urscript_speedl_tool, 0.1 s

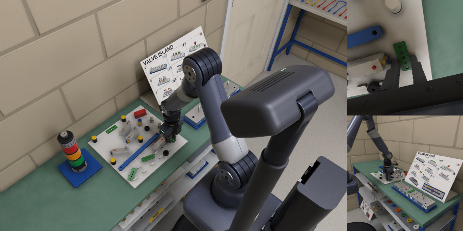R -7 1084 785, 0 100 0, 66 0 75, 24. Base. Camera 1904, 0 76 65, 100 0 0

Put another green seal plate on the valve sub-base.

speedl(in_tool([0.000, 0.000, 0.000, 0.00, 0.00, 0.00]), a=5)
rq_move(255)
set_base([0.000, 0.000, 0.00])
